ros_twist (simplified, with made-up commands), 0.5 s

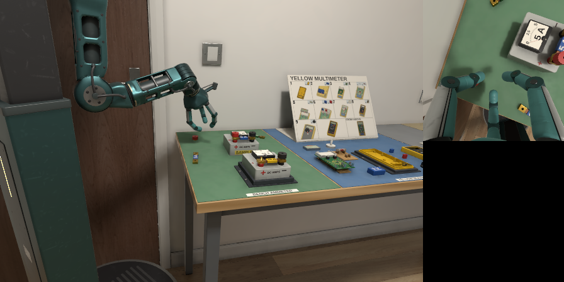R 437 -50 86, 43 -7 -90, -70 -65 -28, 38, tips 0 -27 152, 24 14 152, -24 14 153. Base. Camera -276 -637 352, 74 58 -34, 62 -78 3

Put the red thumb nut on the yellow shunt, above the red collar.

twist: {linear: {x: 0.019, y: 0.108, z: -0.030}, angular: {x: 0.03, y: 0.77, z: 0.37}}
gripper: {position: 0.038}
thumb: {thumb_x: 0.000, thumb_y: 0.000, thumb_z: 0.000}
index: {index_x: 0.000, index_y: 0.000, index_z: 0.000}
middle: {middle_x: 0.000, middle_y: 0.000, middle_z: 0.000}
cmd_vel: {linear: {x: 0.000, y: 0.000}, angular: {z: 0.000}}
